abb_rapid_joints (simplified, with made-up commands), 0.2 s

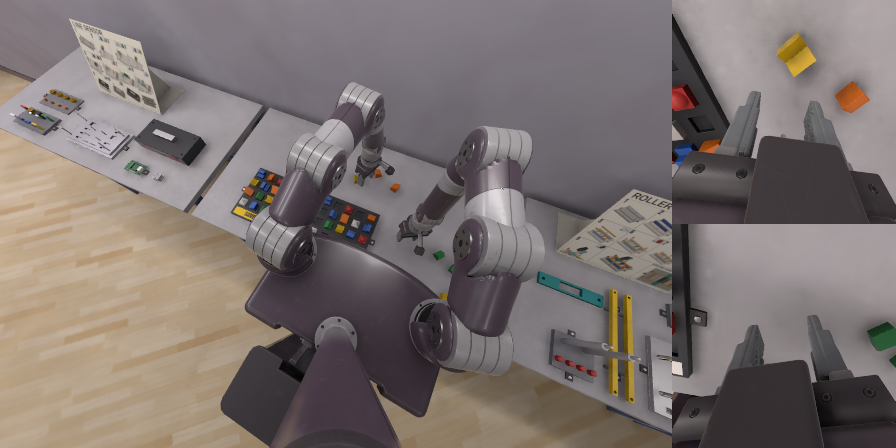R joints -19 55 16 113 -5 -5 -8, 351 -89 72, 0 1 -100, 53 -85 -1, 48. L joints -4 64 14 77 0 25 76, 511 161 73, 0 0 -100, 95 -31 0, 48. Torso joints 889. Base. Camera -6 27 889, 32 17 -93, 47 -88 0
T_ROB_R: MoveAbsJ [-18.8,55.4,16.4,113.0,-5.1,-5.2,-8.4], v10, fine, tool0;
T_ROB_R: g_MoveTo 48.3;
T_ROB_L: MoveAbsJ [-3.7,64.5,13.7,77.2,-0.5,24.7,75.9], v10, fine, tool0;
T_ROB_L: g_MoveTo 48.3;
Set_torso [888.9];
Set_base [0.0,0.0,0.0];

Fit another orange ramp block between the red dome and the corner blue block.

T_ROB_R: MoveAbsJ [-8.7,55.2,16.5,114.5,-0.8,-6.6,-30.1], v300, fine, tool0;
T_ROB_L: MoveAbsJ [-9.0,68.3,10.8,71.3,0.2,29.2,82.1], v300, fine, tool0;
Set_torso [888.1];
Set_base [-0.1,-0.1,0.0];
